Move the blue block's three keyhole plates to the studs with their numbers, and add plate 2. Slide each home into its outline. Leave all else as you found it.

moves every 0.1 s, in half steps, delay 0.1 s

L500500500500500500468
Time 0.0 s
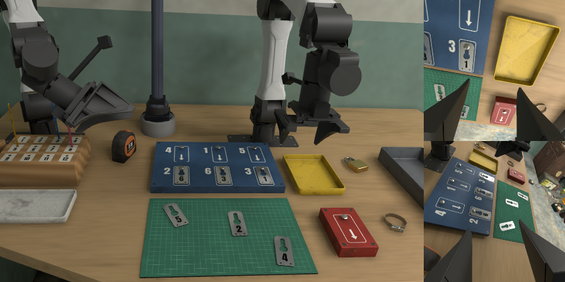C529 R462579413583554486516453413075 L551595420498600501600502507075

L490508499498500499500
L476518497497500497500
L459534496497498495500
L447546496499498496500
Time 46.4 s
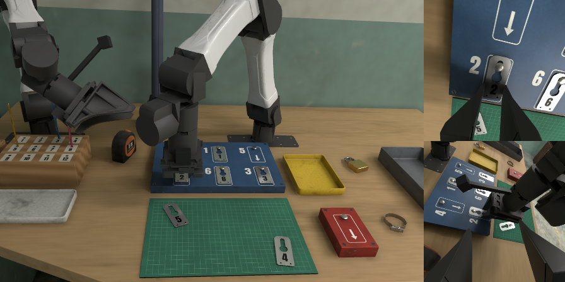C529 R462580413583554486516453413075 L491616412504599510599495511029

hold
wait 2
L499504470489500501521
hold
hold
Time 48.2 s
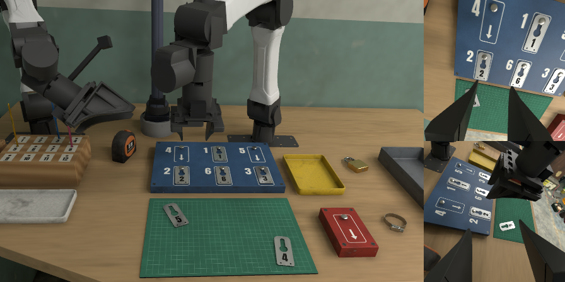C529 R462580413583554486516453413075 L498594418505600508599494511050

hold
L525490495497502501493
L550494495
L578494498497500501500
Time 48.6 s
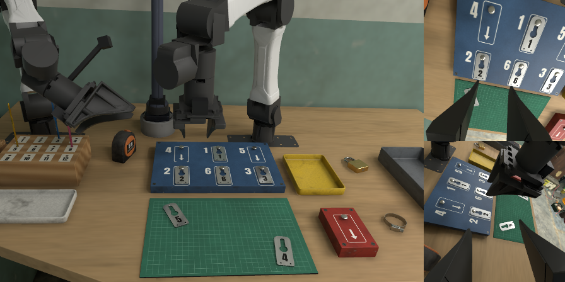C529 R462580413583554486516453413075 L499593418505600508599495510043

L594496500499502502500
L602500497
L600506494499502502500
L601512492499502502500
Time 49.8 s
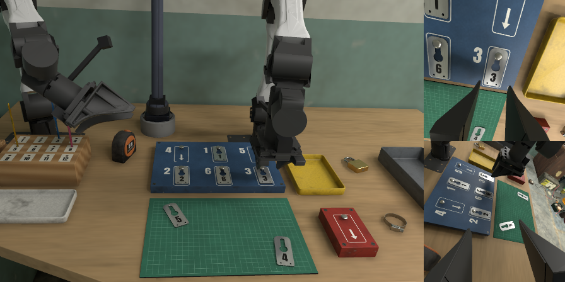C529 R462580413583554486516453413075 L537610415501600509600498508043

hold
hold
hold
L499520504
L494532506
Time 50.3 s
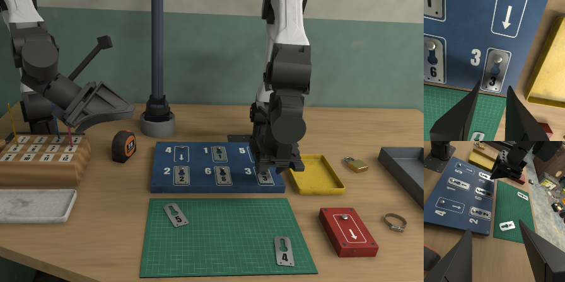C529 R462580413583554486516453413075 L537612415501600509600498508043

L494534506
L495524503
L496516499
hold
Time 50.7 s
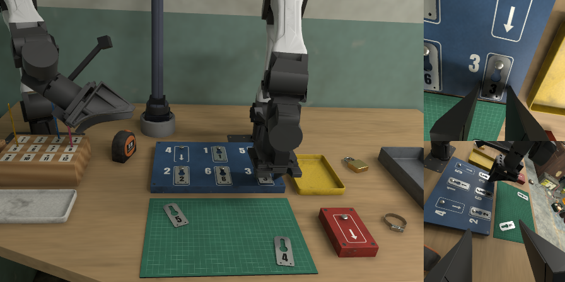C529 R462580413583554486516453413075 L536616416501600510600498508043

hold
L496514501501500498478
hold
hold
hold
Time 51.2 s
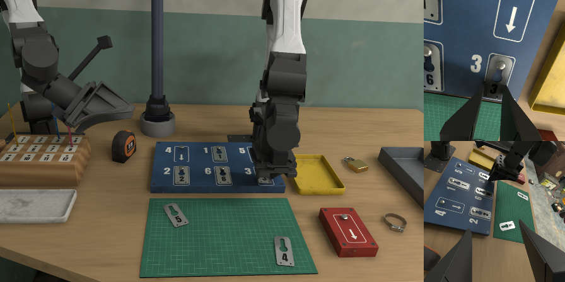C529 R462580413583554486516453413075 L536616416501600510600498508029

L501510492498498499500
L502504475494498498500
L501500469490500499500
L501500471
L500500473
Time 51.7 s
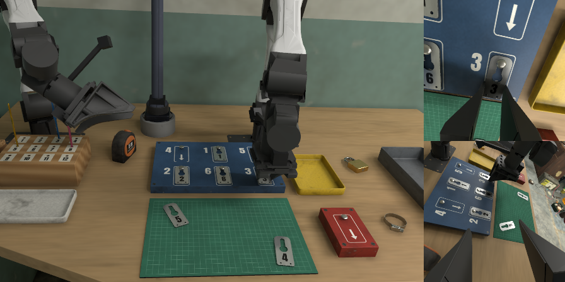C529 R462580413583554486516453413075 L536616416501600509600498508029

hold
hold
L501500465487494500500
L501502458487490502500
L501502458484490503500
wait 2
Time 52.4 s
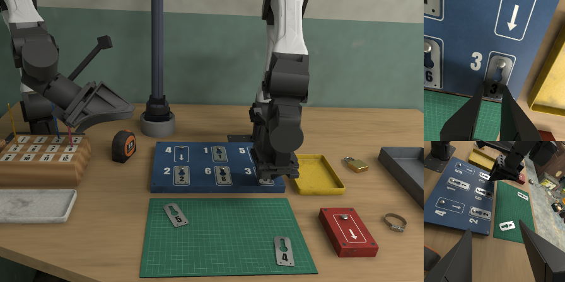C529 R462580413583554486516453413075 L536616415500599510599499511029

L501502458483496501521
hold
L501500463485496500500
hold
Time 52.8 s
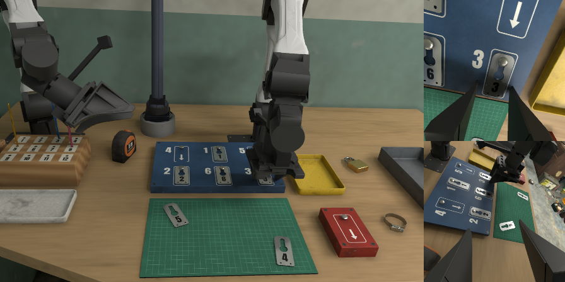C529 R462580413583554486516453413075 L536616415499600509599500512050

L503496471
L502470492494498498500
L504438508501498498500
L506408508501498498500
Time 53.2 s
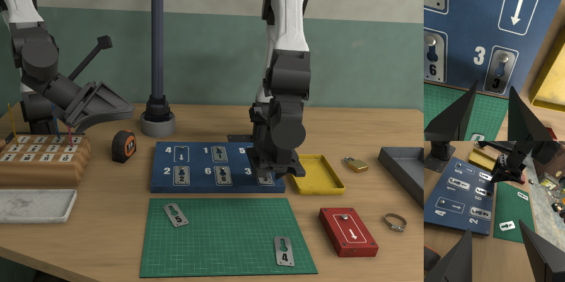C529 R462580413583554486516453413075 L536613414500600509599499512050

L506398500
L507406498
L506426502
L505454504
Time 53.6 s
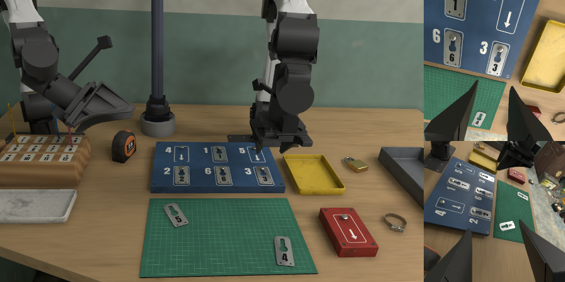C529 R462580413583554486516453413075 L536596415500600509599499512050

hold
hold
hold
hold
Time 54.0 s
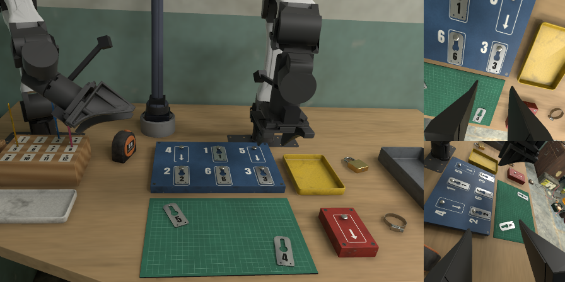C529 R462580413583554486516453413075 L536593415500600509599499512050

hold
hold
hold
hold
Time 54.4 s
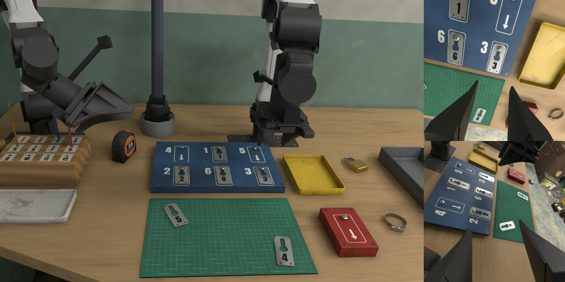C529 R462580413583554486516453413075 L536593415500600509599499512050

hold
hold
hold
hold
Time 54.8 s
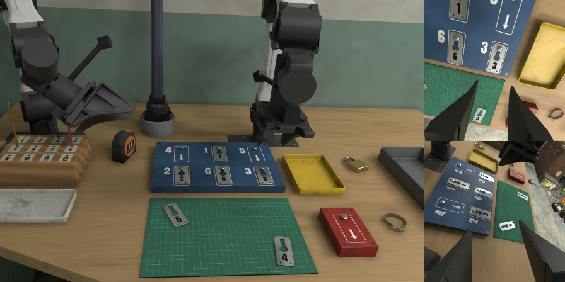C529 R462580413583554486516453413075 L536593415500600509599499512050

done
